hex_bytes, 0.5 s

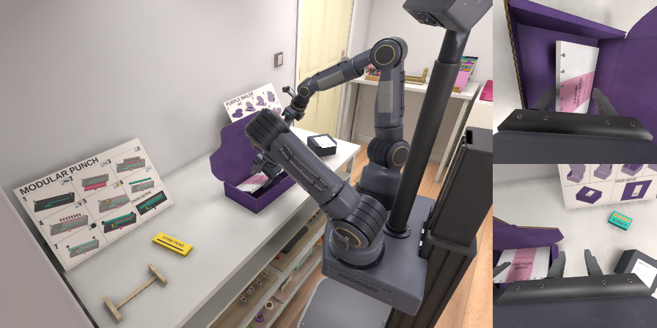R 150 550 1183, -35 87 34, 69 -1 73, 36. L 16 696 975, -35 88 32, -64 -47 60, 70. Base. Camera 1594, -3 54 84, 100 6 0

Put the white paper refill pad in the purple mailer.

800800800800800800AB27F965C99FAE17EF7FB5C7800800800
